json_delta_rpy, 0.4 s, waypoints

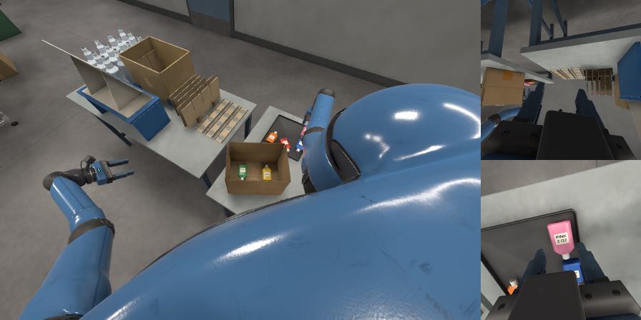R 424 -700 81, 0 0 -100, -89 -45 0, 56. L 639 263 141, 16 -81 -57, 99 9 14, 56. Base. Head -30 62. Camera 86 -33 828, 41 -24 -88, -50 -86 0

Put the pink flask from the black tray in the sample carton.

{"right": {"position": {"x": -0.4, "y": 0.2, "z": -8.5}}, "left": {"position": {"x": 0.1, "y": -0.1, "z": -8.3}}, "base": {"forward": -0.1, "left": 0.0, "turn_left": 0.0}}
